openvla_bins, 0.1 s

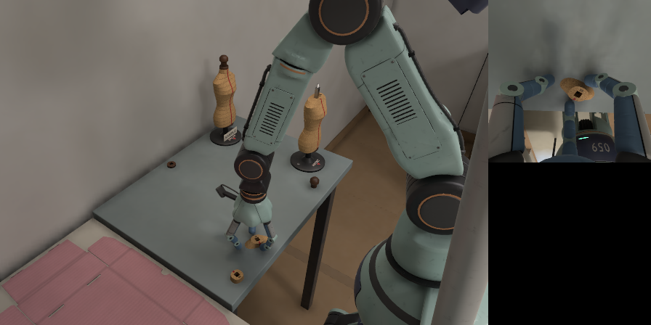R 18 190 958, -2 79 61, 90 -26 36, 51, tips 0 -34 147, 28 17 146, -29 17 147. Base. Camera 1576, 1 -79 -61

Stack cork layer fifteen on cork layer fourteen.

128 128 128 128 128 128 89 128 128 128 126 127 128 130 127 128 128 128 128
